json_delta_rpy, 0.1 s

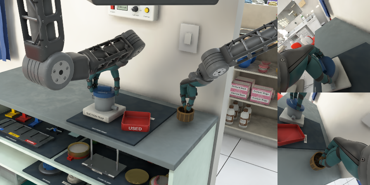R 188 -258 939, 1 0 -100, 100 9 1, 2, tips 16 35 125, 16 58 126, 6 45 63, -10 43 56. L 339 11 969, 1 0 -100, -67 -74 -1, 77, tips 15 -2 124, 22 -93 126, 4 -95 125, -13 -90 122. Base. Camera -750 298 1422, 86 -33 -38, -34 -94 4

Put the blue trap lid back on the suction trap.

{"right": {"grip": 0.00}, "left": {"position": {"x": 0.3, "y": 0.0, "z": -1.5}, "grip": 0.65}}
